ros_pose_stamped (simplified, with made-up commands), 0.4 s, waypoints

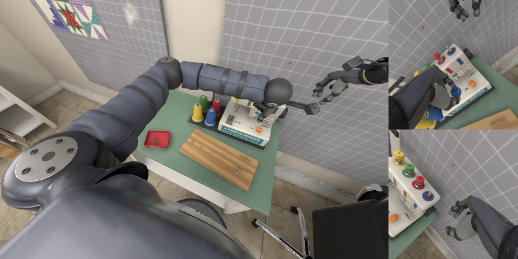R 708 -176 287, -1 0 -100, 91 40 -1, 28, tips 15 25 125, 24 68 126, 6 68 126, -10 40 66, -22 39 60. L 571 -15 209, 1 0 -100, -100 -2 -1, 11, tips 15 -29 124, 15 -65 125, 7 -45 63, -10 -43 56, -22 -42 51. Base. Head 32 54. Camera 113 38 626, 50 30 -81, 52 -85 0
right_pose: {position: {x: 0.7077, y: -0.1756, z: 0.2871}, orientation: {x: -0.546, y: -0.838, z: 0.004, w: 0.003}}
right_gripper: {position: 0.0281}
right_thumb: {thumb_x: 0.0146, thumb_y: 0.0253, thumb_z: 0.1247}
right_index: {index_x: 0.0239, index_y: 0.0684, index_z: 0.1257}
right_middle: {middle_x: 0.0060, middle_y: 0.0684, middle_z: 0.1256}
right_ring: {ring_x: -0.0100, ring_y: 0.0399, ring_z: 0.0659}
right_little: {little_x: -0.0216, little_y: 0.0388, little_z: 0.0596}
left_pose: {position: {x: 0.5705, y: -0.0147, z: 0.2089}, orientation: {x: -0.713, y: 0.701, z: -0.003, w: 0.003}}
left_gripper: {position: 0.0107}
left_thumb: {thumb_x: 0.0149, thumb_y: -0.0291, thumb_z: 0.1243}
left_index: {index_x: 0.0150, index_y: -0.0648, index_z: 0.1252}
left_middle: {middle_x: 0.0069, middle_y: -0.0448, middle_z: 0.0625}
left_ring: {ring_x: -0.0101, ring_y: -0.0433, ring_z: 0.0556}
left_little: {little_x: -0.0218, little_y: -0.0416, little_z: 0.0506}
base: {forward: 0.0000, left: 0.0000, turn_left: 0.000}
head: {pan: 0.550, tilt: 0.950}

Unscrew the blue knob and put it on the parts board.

right_pose: {position: {x: 0.7321, y: -0.0647, z: 0.2697}, orientation: {x: -0.546, y: -0.838, z: 0.003, w: 0.002}}
right_thumb: {thumb_x: 0.0148, thumb_y: 0.0245, thumb_z: 0.1246}
right_index: {index_x: 0.0239, index_y: 0.0685, index_z: 0.1257}
right_ring: {ring_x: -0.0100, ring_y: 0.0398, ring_z: 0.0658}
right_little: {little_x: -0.0213, little_y: 0.0388, little_z: 0.0597}
left_pose: {position: {x: 0.4939, y: 0.0079, z: 0.1157}, orientation: {x: -0.713, y: 0.701, z: 0.003, w: -0.001}}
left_gripper: {position: 0.0000}
left_thumb: {thumb_x: 0.0171, thumb_y: -0.0437, thumb_z: 0.1204}
left_index: {index_x: 0.0173, index_y: -0.0525, index_z: 0.1220}
left_middle: {middle_x: 0.0069, middle_y: -0.0449, middle_z: 0.0624}
left_ring: {ring_x: -0.0102, ring_y: -0.0436, ring_z: 0.0554}
left_little: {little_x: -0.0214, little_y: -0.0416, little_z: 0.0506}
head: {pan: 0.548, tilt: 0.950}
